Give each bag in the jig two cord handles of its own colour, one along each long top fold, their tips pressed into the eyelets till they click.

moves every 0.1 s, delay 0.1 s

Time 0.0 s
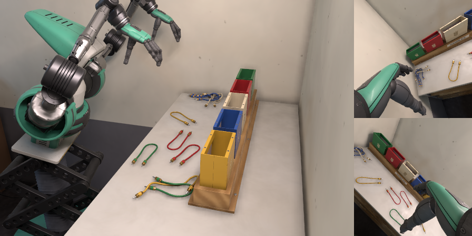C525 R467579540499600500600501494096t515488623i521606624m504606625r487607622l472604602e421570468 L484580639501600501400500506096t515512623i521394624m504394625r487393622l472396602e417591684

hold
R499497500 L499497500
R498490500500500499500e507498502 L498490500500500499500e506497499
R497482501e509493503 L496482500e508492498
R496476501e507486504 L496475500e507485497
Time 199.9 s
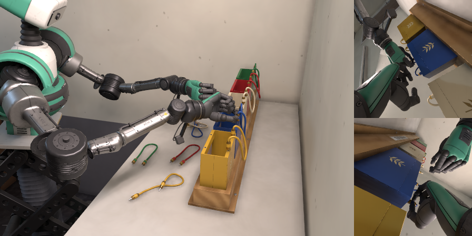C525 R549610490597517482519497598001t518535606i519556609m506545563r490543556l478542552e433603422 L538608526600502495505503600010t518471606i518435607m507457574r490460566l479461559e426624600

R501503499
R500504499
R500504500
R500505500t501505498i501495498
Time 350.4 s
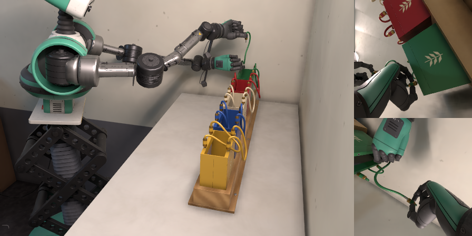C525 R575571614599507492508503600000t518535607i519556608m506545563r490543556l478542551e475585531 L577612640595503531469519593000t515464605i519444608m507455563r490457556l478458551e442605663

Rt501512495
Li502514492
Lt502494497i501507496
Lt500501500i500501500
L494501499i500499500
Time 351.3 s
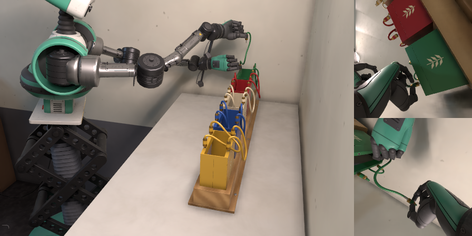C525 R575573614599507492508503600000t518535607i519556608m506545563r490543556l478542551e475587531 L570610639595504532468519593004t515467605i519442608m507455563r490457556l478458551e433614668

R493532506 L466474512501494499500t502504501m500502507r500502506l501502505
R494537507 L470473515501494499500i499496500m500501508r500501504l501501504
R495538507499501500500 L473472518500493500500m499500506r500502505l501501503
R494538507 L477473518500493500500t501500500m499500504l501502503e487511501
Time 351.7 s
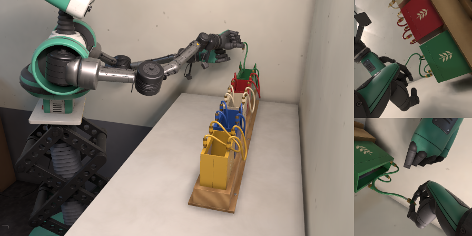C525 R573587617599507492508503600000t518535607i519556608m506545563r490543556l478542551e473596532 L556600644592503540461518590010t517471606i518435608m507457570r490458561l478460555e423623670

R494538505 L481477515500494500500m500500503r500502504l501502503
R495535504 L486483511500496500500r500500502
R498530503 L491488508r500500502l500500501
R499522502 L496493504500499500500l500499501
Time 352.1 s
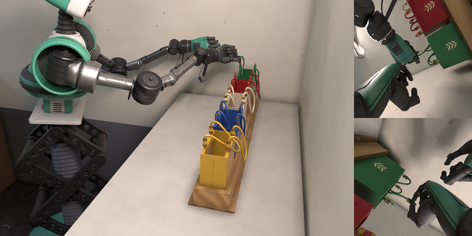C525 R571602619599507491509504600000t518535607i519556608m506545563r490543556l478542551e470604534 L548591650589504546454518587011t517471606i518435608m506457574r490460565l479462558e420625672

R499515501 L498497502500499500500
R499508500 Ll500499501
hold
hold
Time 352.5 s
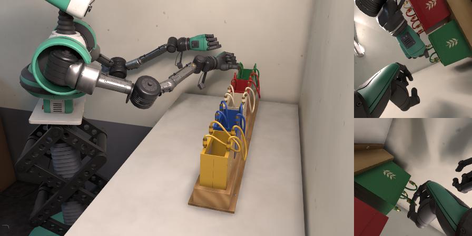C525 R571608619599507491509504600000t518535607i519556608m506545563r490543556l478542551e469607534 L547590651588504547453518586011t517471606i518435608m507457574r490460566l479461559e420625672

hold
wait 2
R500501499
R499503498
R499504497
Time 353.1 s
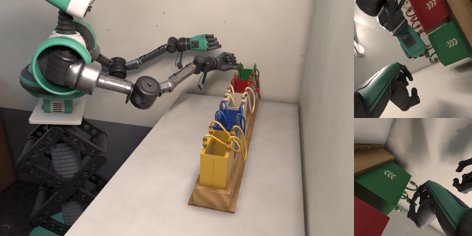C525 R571609619599507491509504600000t518535607i519556608m506545563r490543556l478542551e469607534 L547590651588504547453518586011t517471606i518435608m507457574r490460566l479461559e420625672

R499504498
R500503499
R500503500
R501503500
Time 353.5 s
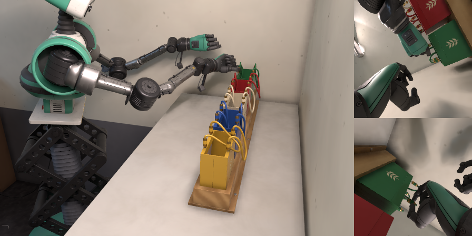C525 R571610619599507491509504600000t518535607i519556608m506545563r490543556l478542551e468608534 L547590651588504547453518586011t517471606i518435608m507457574r490460566l479461559e420625672

R501504499
R500504499
R500504499
R500504500
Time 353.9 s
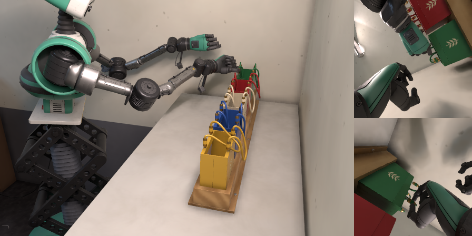C525 R571611618599507491509504600000t517535607i519556608m506545563r490543556l478542551e468608534 L547590651588504547453518586011t517471606i518435608m507457574r490460566l479461559e420625672

R501505500 L501500500
R501506499
R501506499
R500505499
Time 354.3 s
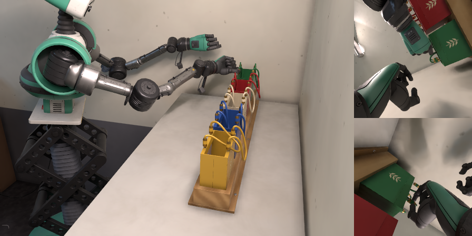C525 R571612619599507491508504600000t517535607i519556608m506545563r490543556l478542551e468609534 L547590651588504547453518586011t517471606i518435608m507457574r490460566l479461559e420625672

hold
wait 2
Rt502507497i502491494
R500502499t500501500i500499500
R492501499t500499500i500501500
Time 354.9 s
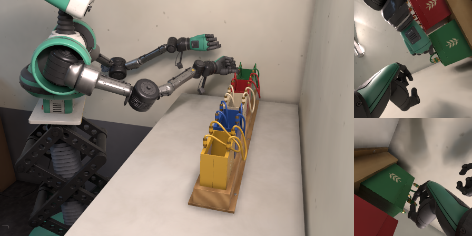C525 R570612619599507491508504600000t517535607i519556608m506545563r490543556l478542551e468609534 L547590651588504547453518586011t517471606i518435608m507457574r490460566l479461559e420625672

R481497498t500498500i500501500
R472489495t500497500i500502499
R469482491t500494500i499507500m500499504r500498502l500499501
R471477487t501495500i499508500m500500506r500499504l501498505e502499473
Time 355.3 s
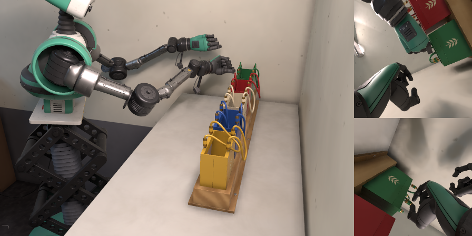C525 R562610617599507491509504600004t516532607i518558608m506545563r490543556l478542551e467613526 L548590651588504547453518587011t517471606i518435608m507457574r490460566l479461559e420625672

R477475483t501498500m500500506l501499504
R484474482i500502500m500500506r500499507l501498504
R490478484m500499505l501499505
R494483488m500500502
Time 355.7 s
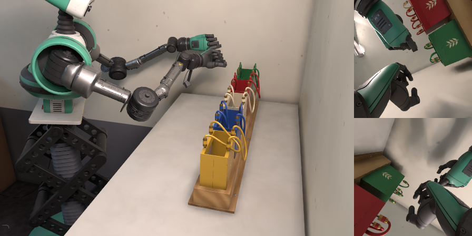C525 R553600611599507491508504600010t517529607i518565608m506544571r490541563l479539556e468611516 L547590651588504547453518587011t517471606i518435608m507457574r490460566l479461559e420625672

R497488491m500500502r500500502l500500502
Rl500500501
hold
R500500500
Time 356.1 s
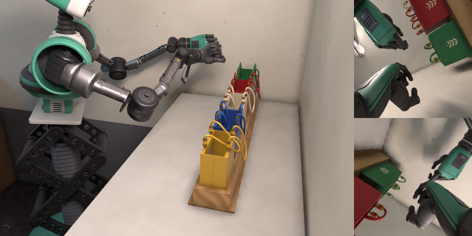C525 R552596608599507491508504600010t517529607i518565608m506544574r490540566l479539559e469610514 L547590651588504547453518586011t517471606i518435608m507457574r490460566l479461559e420625672

hold
B500500499
B500498492
B500496478
B501493462
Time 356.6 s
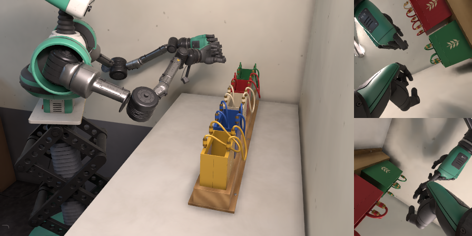C525 R553596603599507488511504599010t517529607i518565608m506544574r490540566l479539559e467610511 L549590646589504544456519588011t517471606i518435608m507457574r490460566l479461559e423625670

B501491449
B501489438
B501488430
B501487427
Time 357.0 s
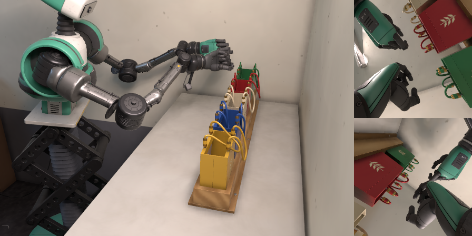C525 R557596568596507472528504596010t517529607i518565608m506544574r490540566l479539559e457610493 L561590612596504528471518594011t517471606i518435608m507457574r490460566l479461559e440625657

B501487428
B501488432
B501489439
B501491450
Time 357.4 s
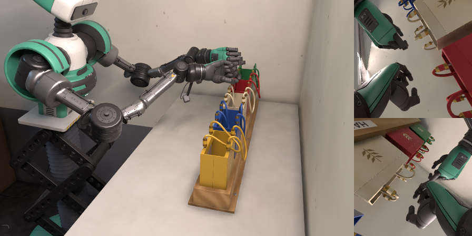C525 R554596528588507453546504588010t517529607i518565608m506544574r490540566l479539559e441610475 L566590570600504509490518598011t517471606i518435608m507457574r490460566l479461559e457625639

B501494464
B500497480
hold
hold
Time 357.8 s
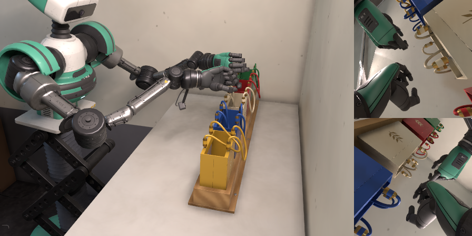C525 R551596514585507447552504585010t517529607i518565608m506544574r490540566l479539559e434610469 L566590555600504502497518598011t517471606i518435608m507457574r490460566l479461559e462625632

hold
hold
hold
hold
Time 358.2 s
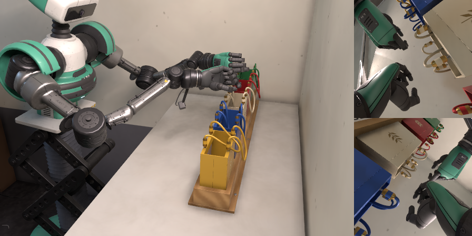C525 R551596515585507447552504585010t517529607i518565608m506544574r490540566l479539559e434610469 L566590556600504502497518598011t517471606i518435608m507457574r490460566l479461559e462625632

hold
hold
R500499502504501500500 L502500506497499502500
R501499505508501501500 L504500513493498505500
R502498508513502501500 L506500521489498508500
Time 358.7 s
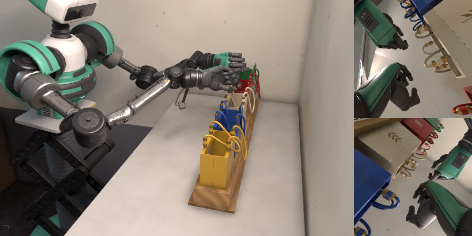C525 R551596515584509447553501585010t517529607i518565608m506544574r490540566l479539559e435610471 L567590558600506503496521598011t517471606i518435608m507457574r490460566l479461559e461625632

R503497511517502501500 L507499528486497509500
R503497511519503501500 L509500531484496510500
R503497511519503501500 L509500530484496510500
R502497511519503501500 L509499530484496510500
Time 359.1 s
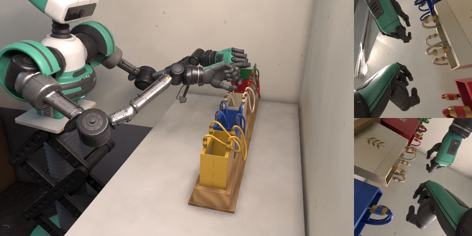C525 R552596520582524448556482581010t517529607i518565608m506544574r490540566l479539559e437614477 L570591569598520505488540591011t517471606i518435608m507457574r490460566l479461559e459626634

R502498510518503502500 L509500531485496511500
R503498510518503502500 L509500531485496511500
R503497511519503501500 L509500531484496510500
R503497510519503501500 L509500531484496510500e498502499
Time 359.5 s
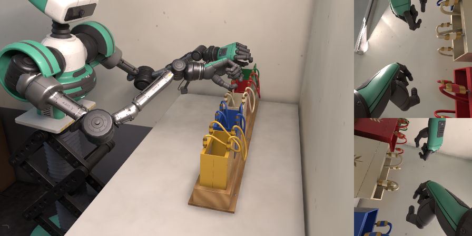C525 R554596524579540453560463571010t517529607i518565608m506544574r490540566l479539559e438616485 L573592582594535503476557579011t517471606i518435608m507457574r490460566l479461559e458627636

R503497510518503501500e503500511 L509500531485496511500
R502498510518503501500e504496505 L509500530485496511500
R502498509519503501500e504495503 L510501531485496510500
R503498509519502501500e504495504 L510500531484496510500
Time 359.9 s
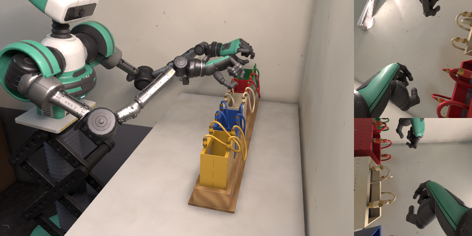C525 R554595529576553463564447555010t517529607i518565608m506544574r490540566l479539559e439615488 L577593595587549498462568563011t517471606i518435608m507457574r490460566l479461559e458626637

R503498510518502501500e503497508 L509500532484496510500
R503498510518503502500e503498509 L509500531485496511500
R503498510519503502500e504497507 L509500532485496511500
R503498509519503501500e503499507 L510500532485496510500
